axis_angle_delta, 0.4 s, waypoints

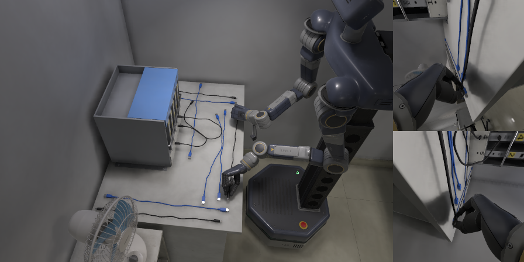R 366 -188 32, -2 -81 -59, 100 -4 2, 0, tips 14 36 125, 16 58 127, 6 44 66, -10 42 59, -22 40 53. L 393 304 32, 6 81 -59, -100 6 -1, 1, tips 15 -35 124, 16 -57 126, 7 -44 66, -10 -42 59, -22 -40 53. Base. Camera 437 957 1234, 9 -63 -77, -99 -12 -2

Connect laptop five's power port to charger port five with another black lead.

right position: 5.2 1.2 3.8; rotation: 0.15 0.03 0.99 14.1; gripper: 0.0; thumb: 0.1 0.9 -0.3; index: 0.1 -0.8 -0.2; middle: 0.0 0.0 0.0; ring: 0.0 0.0 0.0; little: 0.1 0.0 0.0
left position: 3.6 -2.1 2.8; rotation: -0.24 -0.01 -0.97 11.4; gripper: 0.0; thumb: 0.1 -0.7 -0.2; index: 0.1 0.7 -0.2; middle: 0.0 0.0 0.0; ring: 0.0 0.0 0.0; little: 0.0 0.0 0.0
